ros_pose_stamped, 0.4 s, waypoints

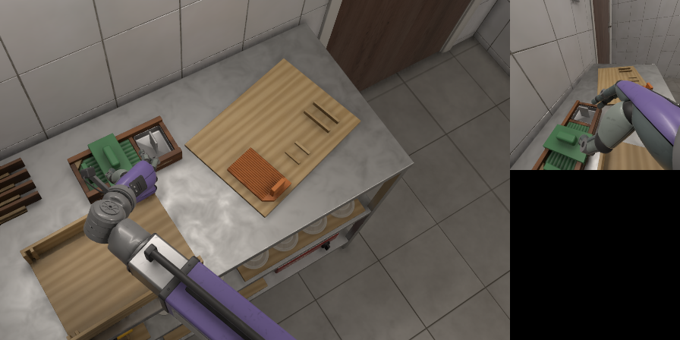R 694 -177 188, 64 -25 -72, -36 -93 0, 62, tips 15 9 122, 24 86 123, 6 86 123, -9 32 79, -18 32 70. Base. Camera 217 179 1411, 18 -39 -90, -80 -60 9
pose: {position: {x: 0.6942, y: -0.1770, z: 0.1878}, orientation: {x: 0.912, y: -0.172, z: 0.366, w: 0.068}}
gripper: {position: 0.0623}
thumb: {thumb_x: 0.0146, thumb_y: 0.0091, thumb_z: 0.1219}
index: {index_x: 0.0239, index_y: 0.0864, index_z: 0.1230}
middle: {middle_x: 0.0064, middle_y: 0.0864, middle_z: 0.1228}
ring: {ring_x: -0.0090, ring_y: 0.0319, ring_z: 0.0786}
little: {little_x: -0.0181, little_y: 0.0322, little_z: 0.0703}
base: {forward: 0.0000, left: 0.0000, turn_left: 0.000}

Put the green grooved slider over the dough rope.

pose: {position: {x: 0.6744, y: -0.1718, z: 0.1955}, orientation: {x: 0.912, y: -0.172, z: 0.365, w: 0.069}}
gripper: {position: 0.0697}
thumb: {thumb_x: 0.0146, thumb_y: 0.0049, thumb_z: 0.1218}
index: {index_x: 0.0238, index_y: 0.0901, index_z: 0.1230}
middle: {middle_x: 0.0064, middle_y: 0.0896, middle_z: 0.1228}
ring: {ring_x: -0.0092, ring_y: 0.0318, ring_z: 0.0782}
little: {little_x: -0.0175, little_y: 0.0320, little_z: 0.0707}
base: {forward: 0.0001, left: 0.0002, turn_left: 0.000}
